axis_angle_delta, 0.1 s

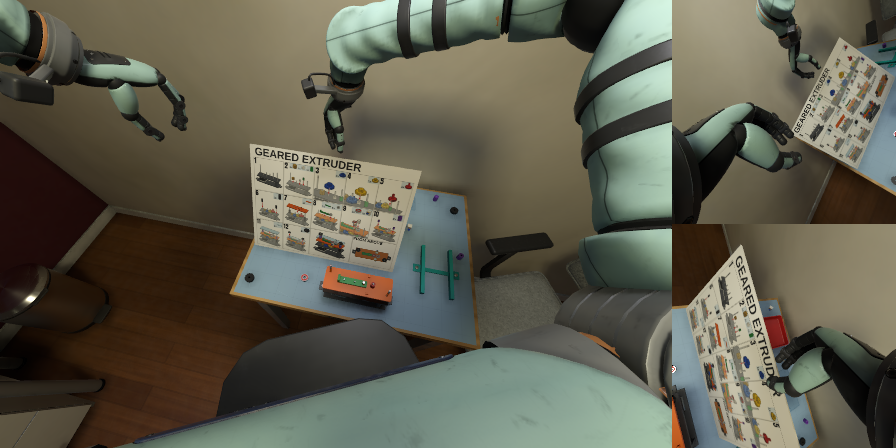R 515 -117 312, -43 -3 -90, 90 10 -43, 21, tips 13 23 104, 18 56 105, 4 56 105. L 464 160 437, 1 0 -100, -66 75 -1, 20, tips 13 -23 105, 20 -56 105, 5 -56 105. Base. Head -13 54. Camera 98 -15 679, 51 -13 -85, -22 -98 2

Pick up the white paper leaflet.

right position: 2.4 -0.1 0.4; rotation: -0.01 0.17 -0.98 16.9; gripper: 2.2; thumb: 0.0 -0.1 0.0; index: 0.0 0.0 0.0; middle: 0.0 0.1 0.0
left position: 0.0 0.0 0.0; gripper: 2.1; thumb: 0.0 0.0 0.0; index: 0.0 0.0 0.0; middle: 0.0 0.0 0.0
base: 0.0 0.0 0.0
head: 0.0 -0.1
